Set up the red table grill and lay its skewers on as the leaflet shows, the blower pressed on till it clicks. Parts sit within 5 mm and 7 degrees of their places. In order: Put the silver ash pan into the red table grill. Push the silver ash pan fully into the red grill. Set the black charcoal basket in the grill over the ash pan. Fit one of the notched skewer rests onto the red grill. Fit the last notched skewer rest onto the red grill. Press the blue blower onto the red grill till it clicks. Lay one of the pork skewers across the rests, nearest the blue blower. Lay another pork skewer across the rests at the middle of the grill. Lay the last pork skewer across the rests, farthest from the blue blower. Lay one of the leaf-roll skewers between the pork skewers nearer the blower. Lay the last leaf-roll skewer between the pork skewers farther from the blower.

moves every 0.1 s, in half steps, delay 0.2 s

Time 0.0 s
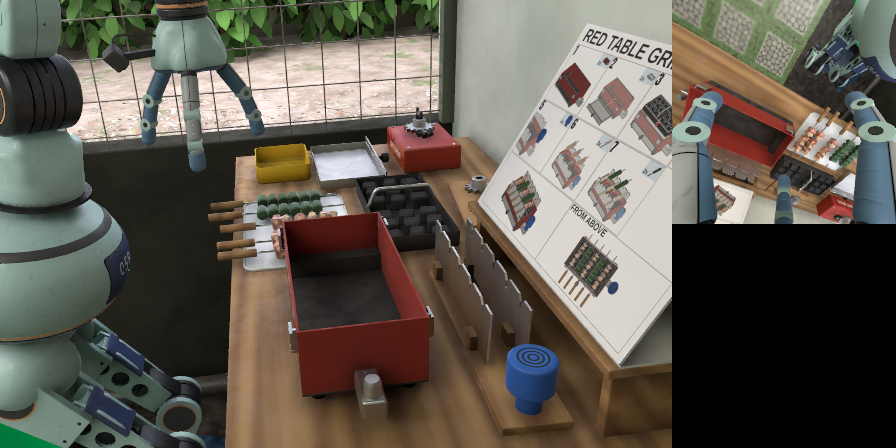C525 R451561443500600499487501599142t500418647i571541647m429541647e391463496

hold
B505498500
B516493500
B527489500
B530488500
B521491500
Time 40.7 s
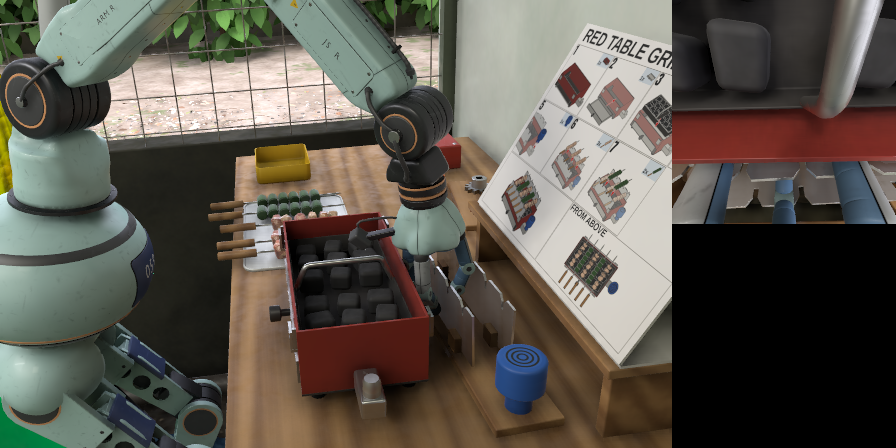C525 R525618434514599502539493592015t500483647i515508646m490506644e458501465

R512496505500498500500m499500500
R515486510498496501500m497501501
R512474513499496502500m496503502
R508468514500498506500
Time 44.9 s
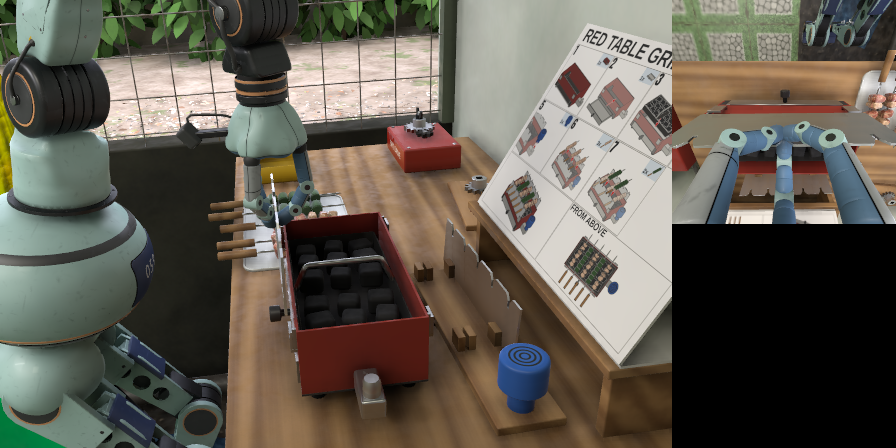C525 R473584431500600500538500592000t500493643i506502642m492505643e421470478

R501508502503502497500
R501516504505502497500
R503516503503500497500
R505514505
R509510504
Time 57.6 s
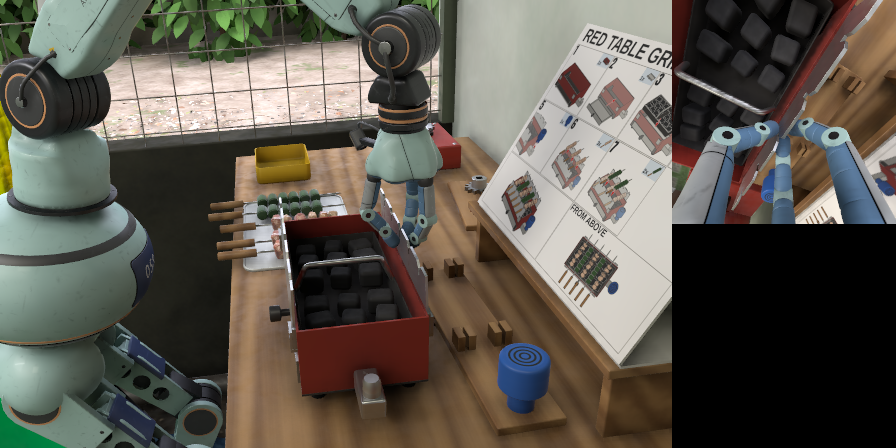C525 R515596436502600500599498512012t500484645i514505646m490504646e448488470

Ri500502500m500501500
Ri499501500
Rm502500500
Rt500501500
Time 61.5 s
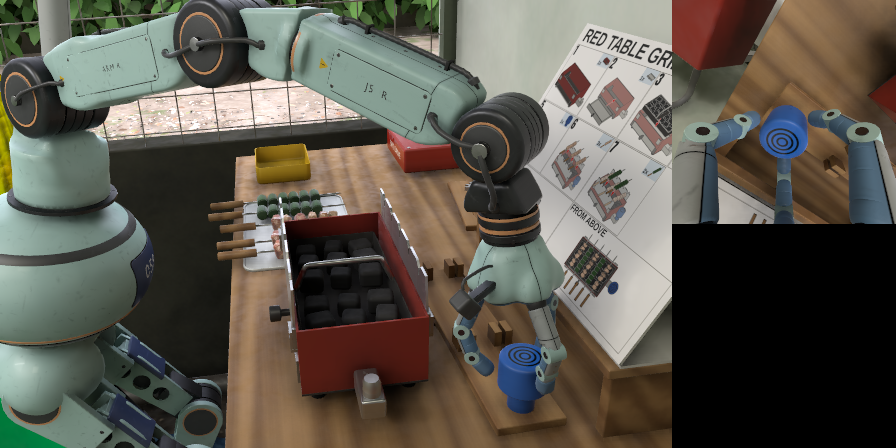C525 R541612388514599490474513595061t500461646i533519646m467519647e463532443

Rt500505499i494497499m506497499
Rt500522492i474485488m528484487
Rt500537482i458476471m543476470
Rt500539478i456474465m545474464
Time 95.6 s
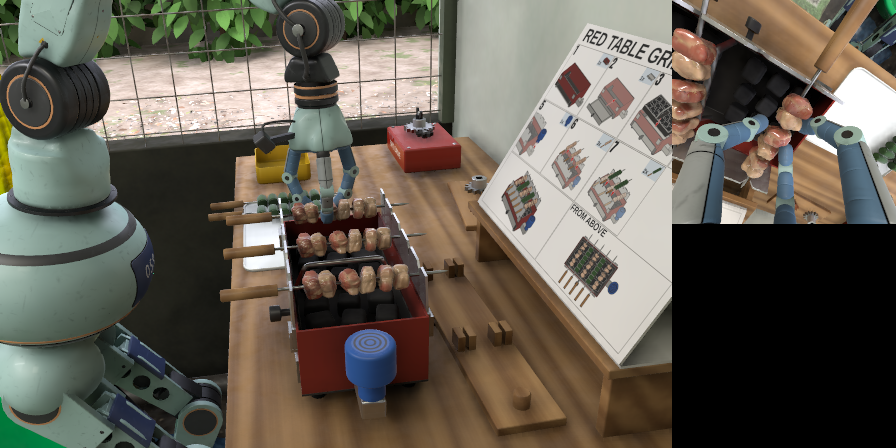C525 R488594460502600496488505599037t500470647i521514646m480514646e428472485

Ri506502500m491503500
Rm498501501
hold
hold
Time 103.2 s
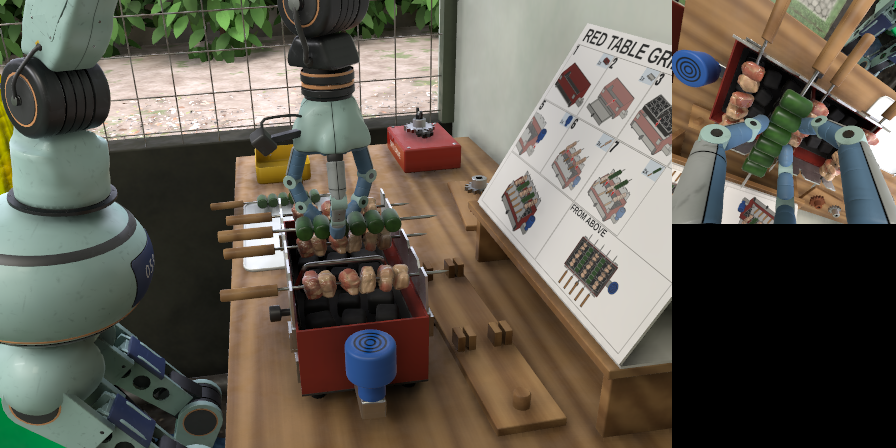C525 R492582423500600499488501599036t500472647i521514646m480514646e433477470

hold
R500500500
hold
hold
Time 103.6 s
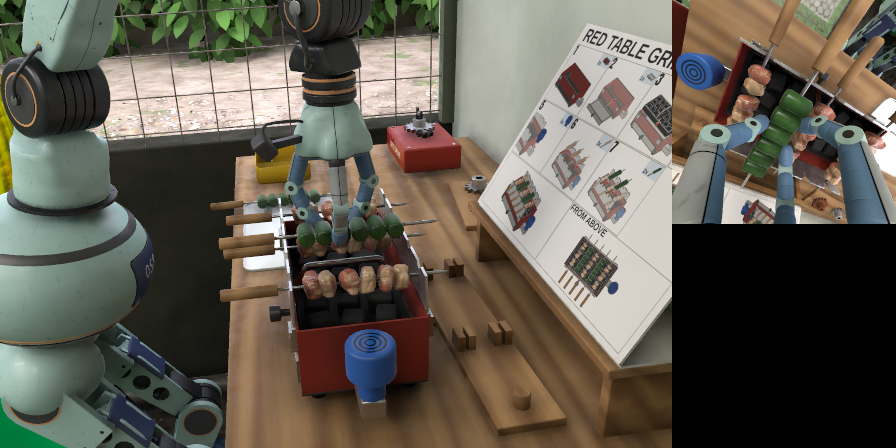C525 R492583422500600498488502599036t500472647i521514646m480514646e433477470

R501518502498500501500
R501534502
R500538500498500501500
R500532500
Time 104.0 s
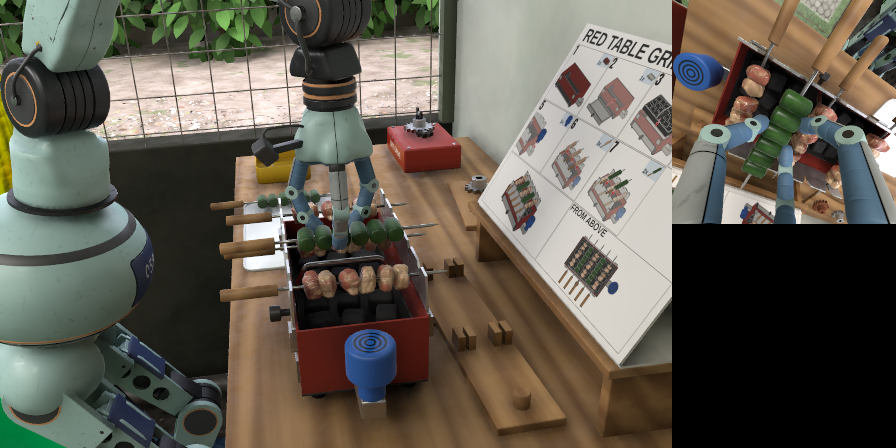C525 R492586422500600497488503599036t500472647i521514646m480514645e434478470

R498528501
R498524501t500506498i498497499m501496499
R500514500t500502500i499499500m500499500
Rt500499500i501501500m499501500
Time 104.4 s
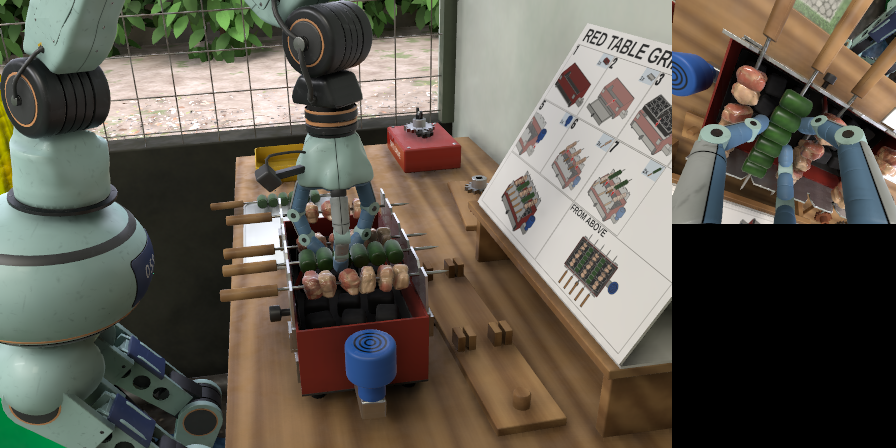C525 R492593422500600497488503599036t500472647i521514646m480514645e436480468

Rt500497500i503501500m497502500
Rt500495499i505502500m495502500
Rt500493499i508503501m492503501
Rt500496500i506502501m494501501
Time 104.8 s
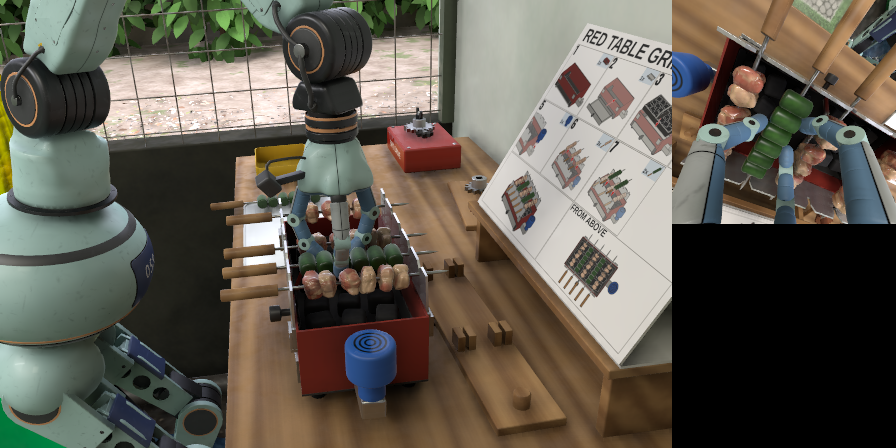C525 R492594422500600497488503599040t500470648i522515646m478516645e437481468

Rt500499500
Rt500501500
R501500502m499500500
hold
hold
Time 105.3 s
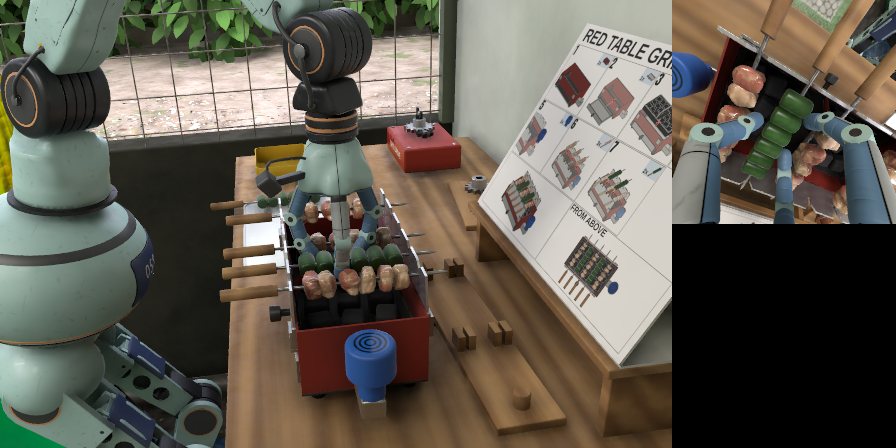C525 R492594422500600497488503599051t500465647i529517647m472517646e437481467

hold
R500476500i501500500m499500501
R498454507
R491452538i501500500m499500500
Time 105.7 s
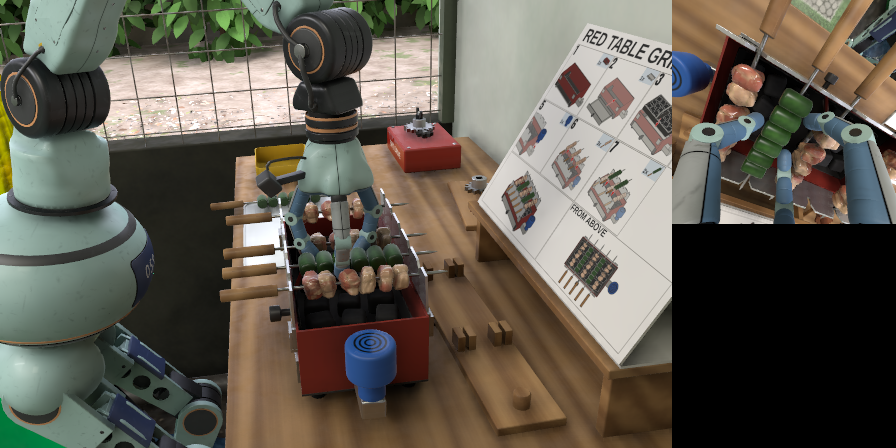C525 R492593422500600497488503599052t500466647i529517647m471517646e437481468

R484462571500498500500
R477474593
R476486602
R474492604502500501500
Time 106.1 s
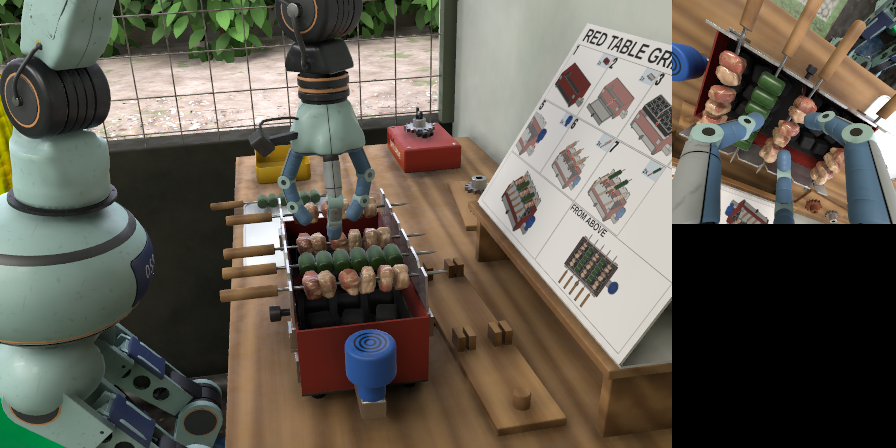C525 R490584432500600496487504599053t500466647i530517647m470517647e431475474

R473494607
R475498606502498501500
R477506606
R477516606
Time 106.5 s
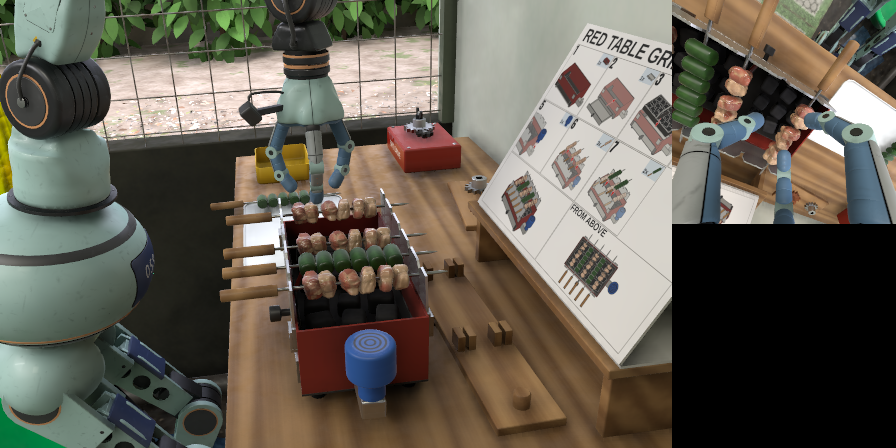C525 R485582456500600497487503599053t500466647i530517647m470517647e421469485

R476524604
R475532600
R475536600502498501500
R477538599
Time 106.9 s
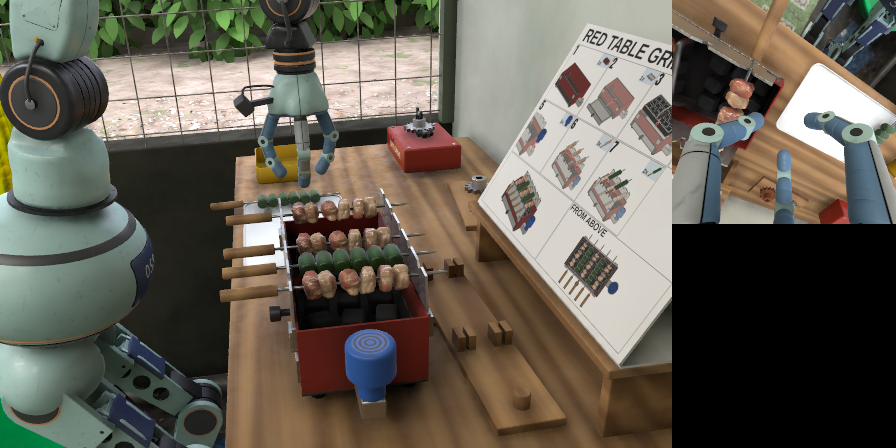C525 R479586479500600497486503599053t500466647i530517647m470517647e415466491

R477538599
R477538599504498499500
R477538601
R477540599
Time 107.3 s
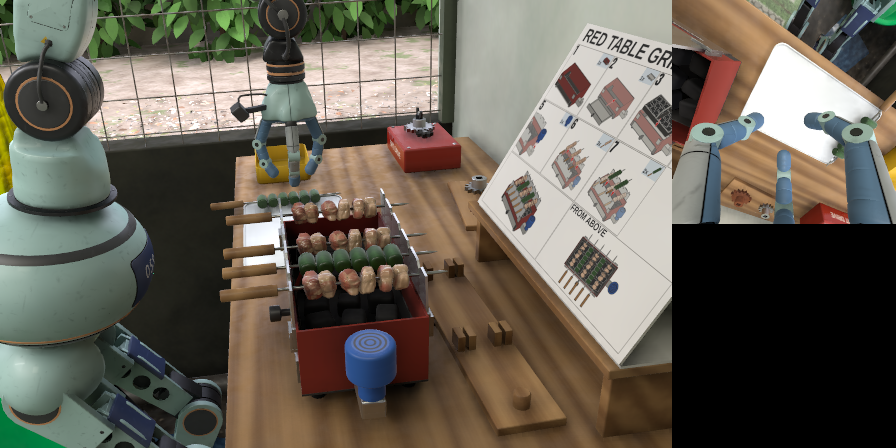C525 R474594500500600497485503599053t500466647i530517647m470517647e416467495

R477540599
R477540601
R477540601
R479538599502498501500
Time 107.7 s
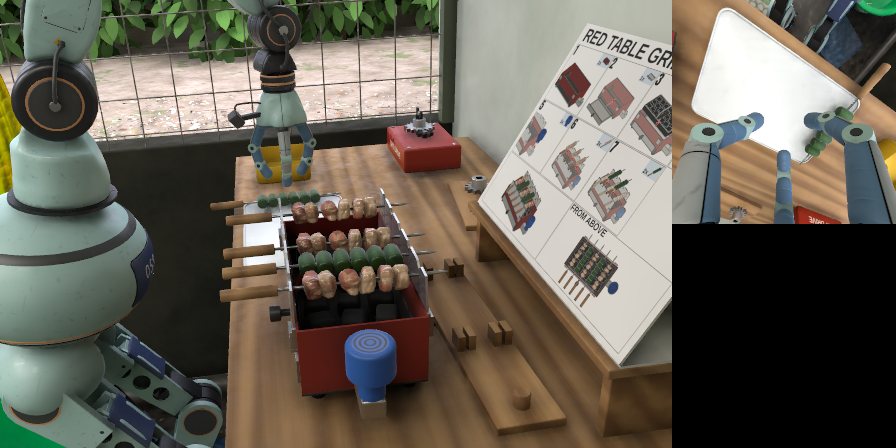C525 R469603522500600498485502599053t500466647i530517647m470517647e421469501

R480536596
R484530579
R488524557
R493512529
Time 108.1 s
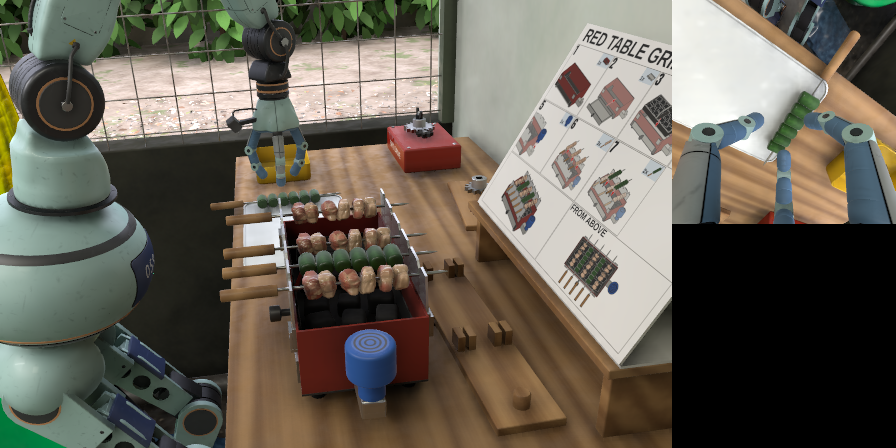C525 R464610543500600499484501599053t500466647i530517647m470517647e428474512

R498504509502500499500
hold
hold
hold
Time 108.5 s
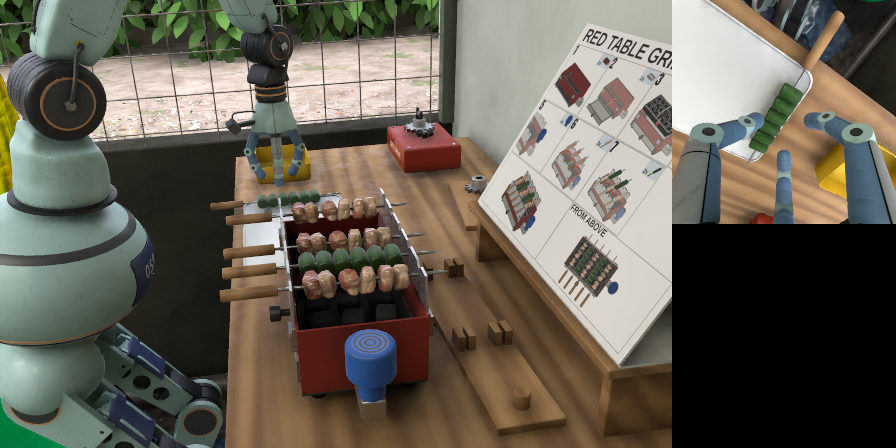C525 R463613549500600499484501599053t500466647i530517647m470517647e430476517

R502516501
R502532501
R502538499
R502534499
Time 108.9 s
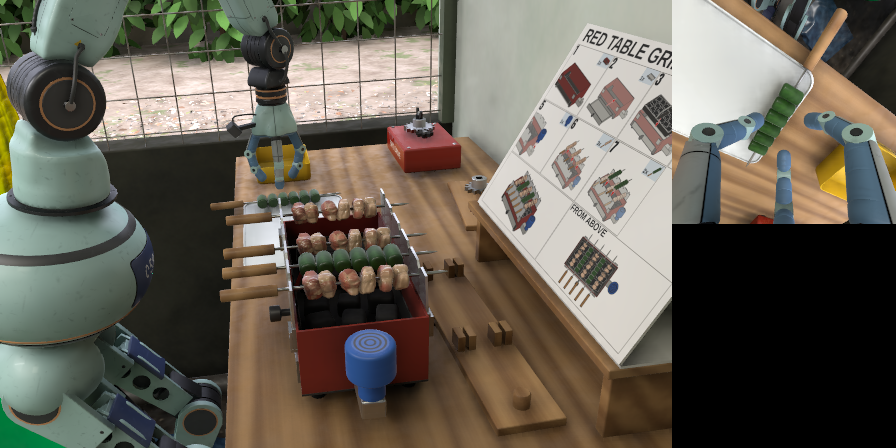C525 R463615549500600500484500599053t500466647i530517647m470517647e431477518

R500532500
R500526500
R500516500502502499500
hold
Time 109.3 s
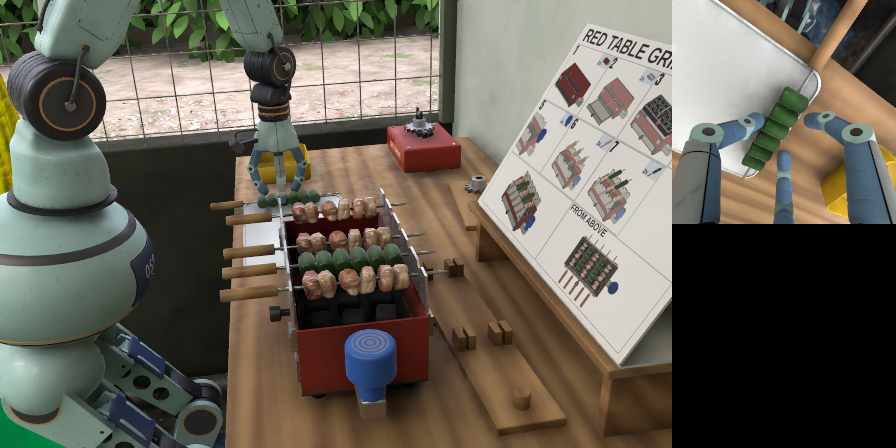C525 R463622549500600500484500599053t500466647i530517647m470517647e436481521

R499500498500500500500
Rt500507500i495497500m505497500
R500500500t500503499i498499499m502499499
Rt500506498i493496498m506496498
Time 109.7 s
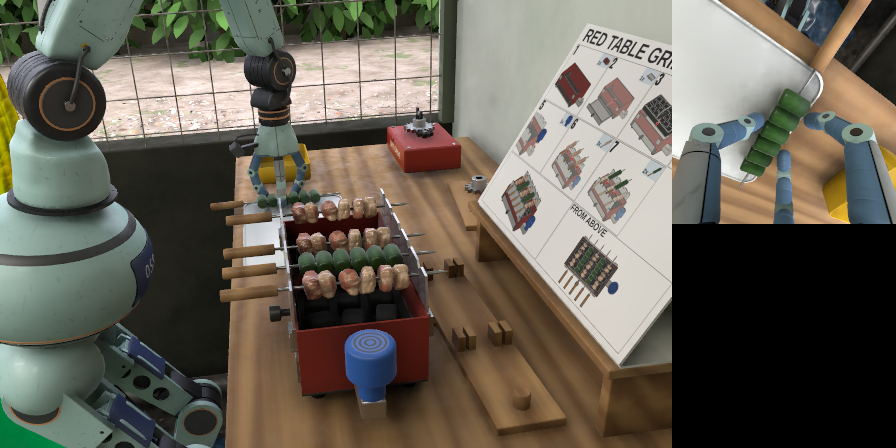C525 R463624549500600500484500599052t500466647i529517647m470517647e437483522

Rt500505498i493496498m506497498
hold
Ri497497499
R500496500t500504499m502498500
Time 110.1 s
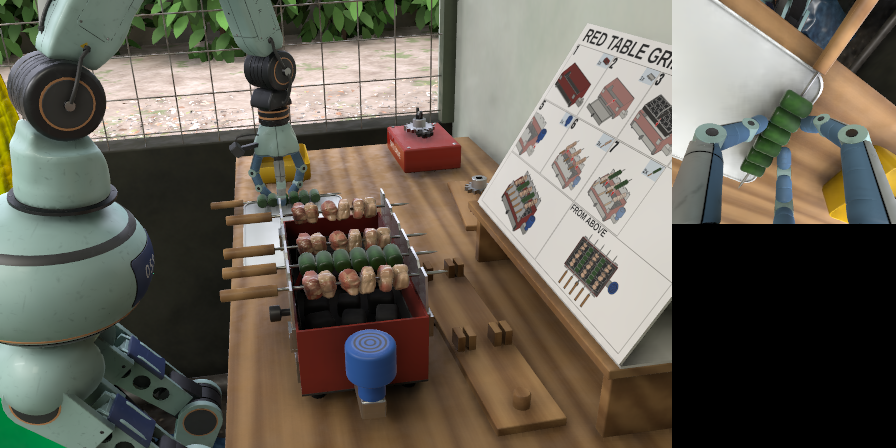C525 R463624549500600500484500599040t500471646i523514645m476514645e437483522

R500476500m501498500
R501454496
R508444469
R516442438
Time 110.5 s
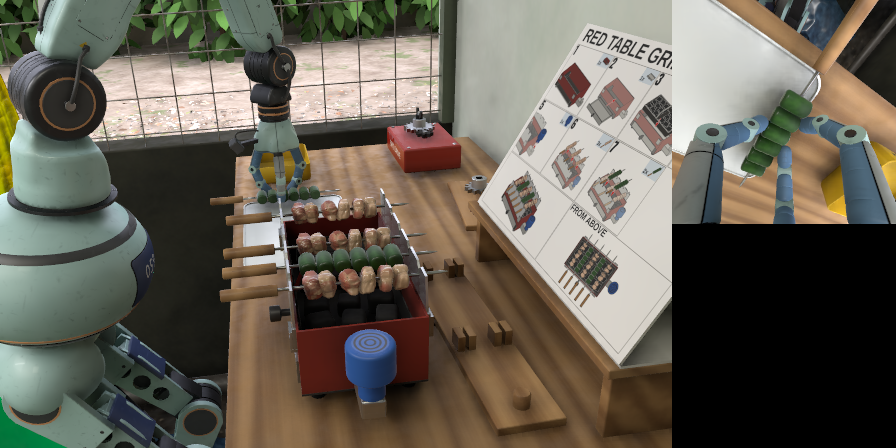C525 R463620549500600500484500599039t500471646i522514645m478514645e436481521

R523448415
R524456404498502501500i499496500m500497500
R525460402
R525460402
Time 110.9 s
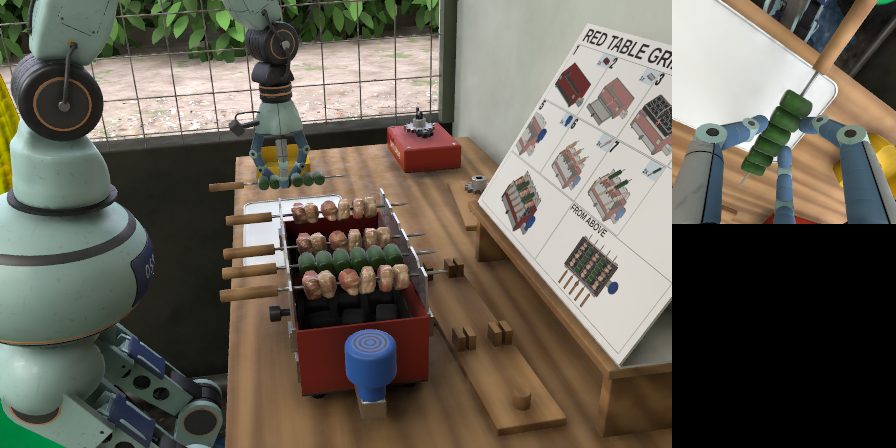C525 R467608534500600501484499599039t500471646i522514645m477514645e428474510

R525460402
R525460402498502499500
R527458402
R527460402
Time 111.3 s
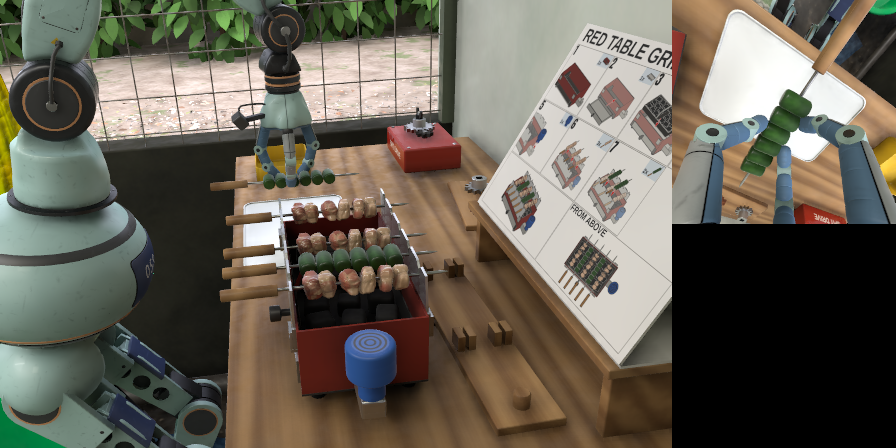C525 R473600513500600500485500599039t500471646i522514646m477513646e422469500

R527460400
R527460402
R527460402498502501500i500497499m500497499
R527460400
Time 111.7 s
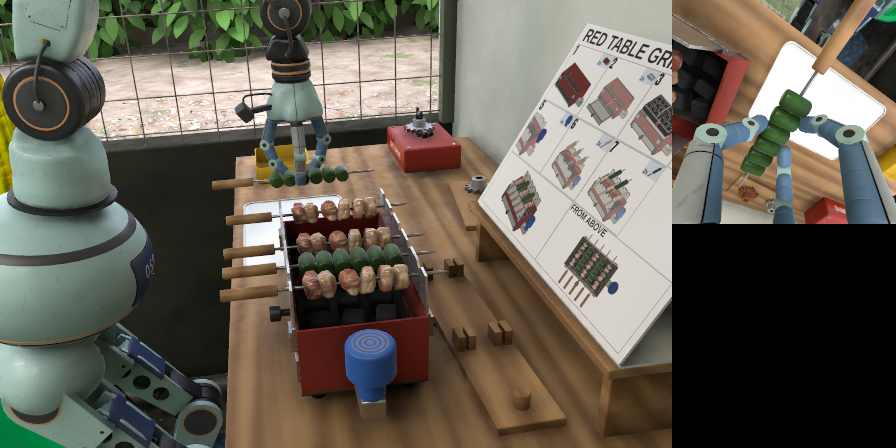C525 R478591491500600500486500599039t500471646i522514646m477513646e417467494

R528462397
R529468399
R529482399
R527496400498502499500
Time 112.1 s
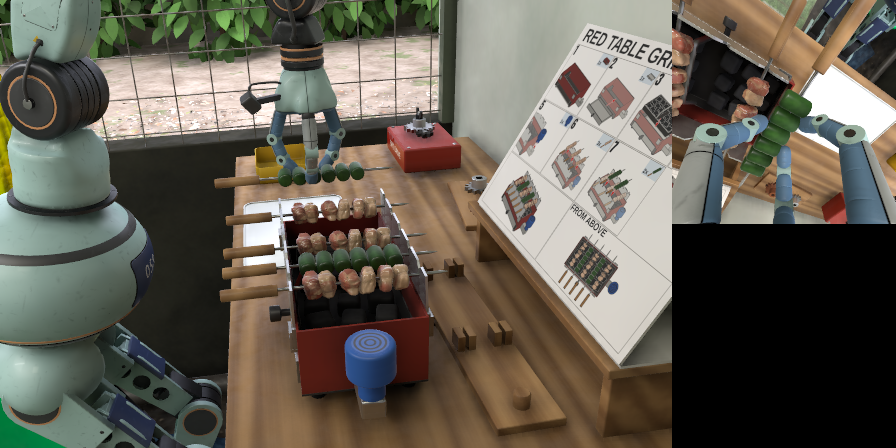C525 R484582469500600500487500599039t500471646i523514646m477513645e417467490

R520510420
R515516442
R509512471
hold
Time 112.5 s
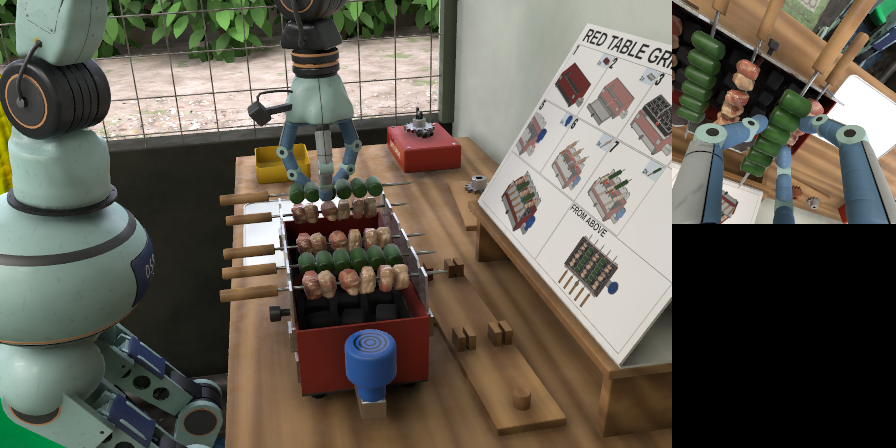C525 R489582450500600499488501599039t500471646i523514646m477513645e423470484

hold
R499500502498500501500
hold
R500500500
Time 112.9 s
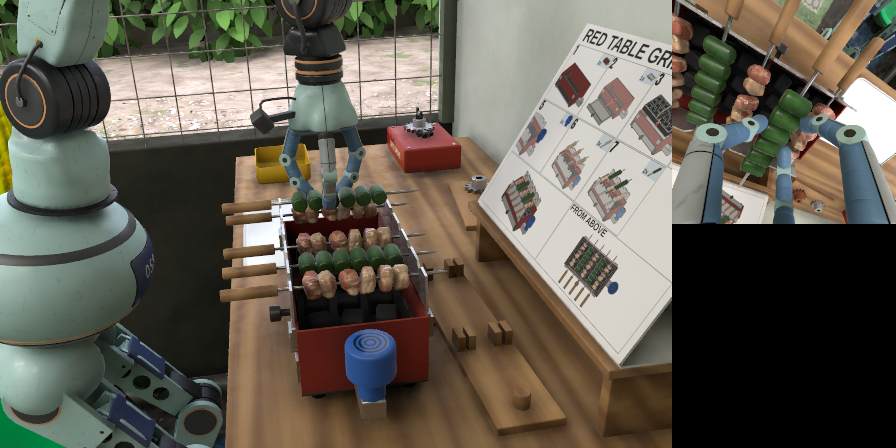C525 R489583448500600498487502599039t500471646i523514646m477513645e426471482

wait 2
R500518500
R500536500500498500500
R500538500
R500532500500498500500
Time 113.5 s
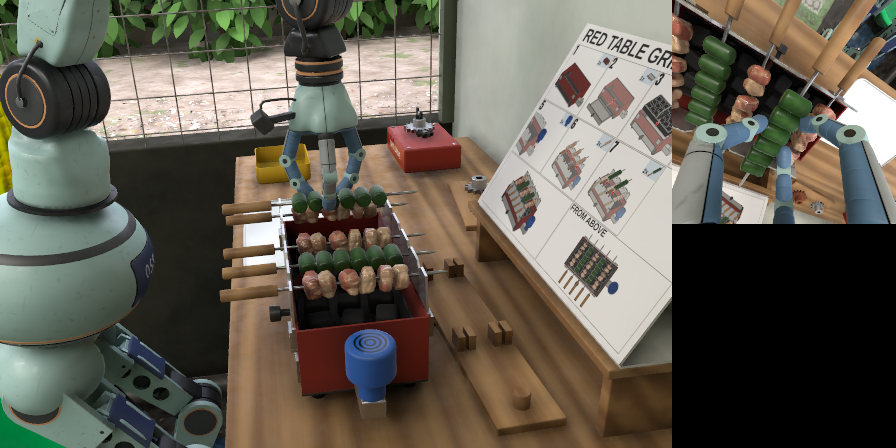C525 R489584447500600498487502599039t500471646i523514646m477513645e426471482

R500528500
R498524501t500504499m499498500
R500516500t500501500i500499500m500499500
Rt500499500i501500500m499500500
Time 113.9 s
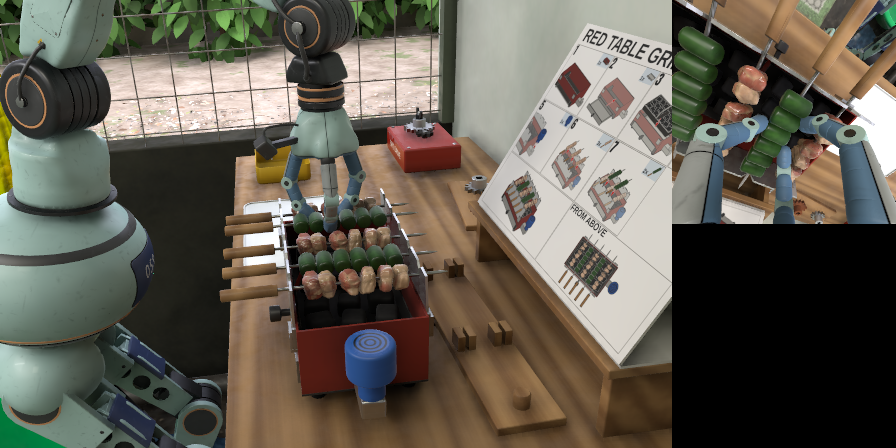C525 R489592448500600498486502599039t500471646i522514646m477513645e430474480

Rt500496500i503501500m497501500
Rt500496500i504501500m496501500
Ri503501500m497501500
Rt500499500
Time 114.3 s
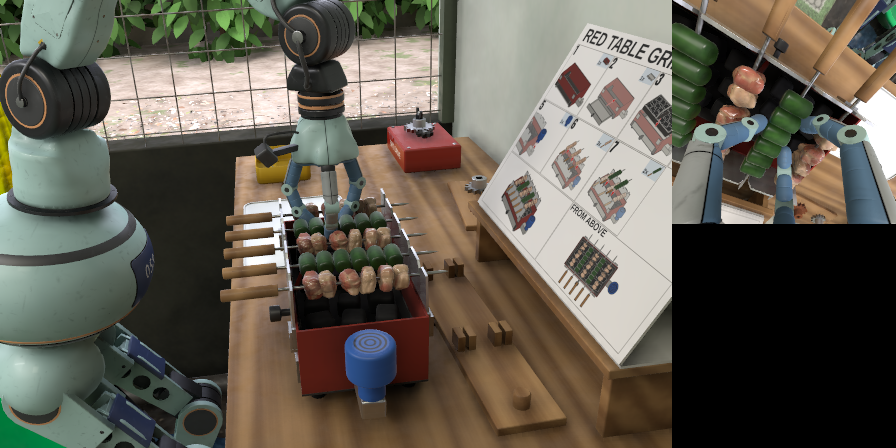C525 R489594448500600498486502599041t500469646i523515646m476514645e431474480

hold
Rt500501500
hold
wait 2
R500480500
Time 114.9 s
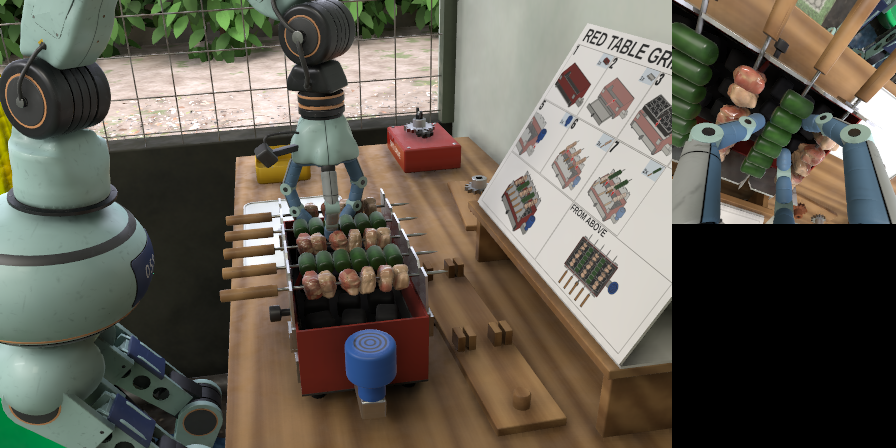C525 R489594448500600498486502599047t500467646i526516646m473515645e431474479

R498458501t500494500i506503500m495503500
R494438500t500490500i510505501m491506501
R489426499i509505501m491505501
R479420497i506503501m494504501
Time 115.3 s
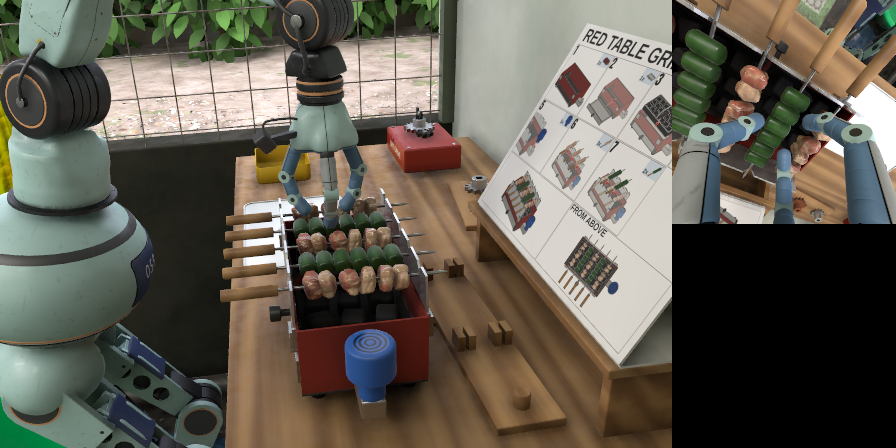C525 R489588448500600498486502599053t500464646i529517646m471517645e429473481

R470420496
R470434498m498501500
R479456497
R489478499
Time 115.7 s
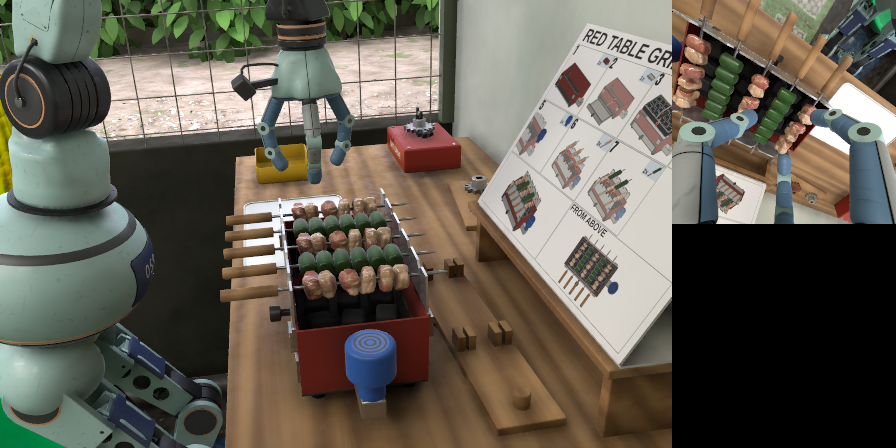C525 R484570447501600498486502599068t500458646i536521647m464521647e418468485

hold
hold
hold
hold
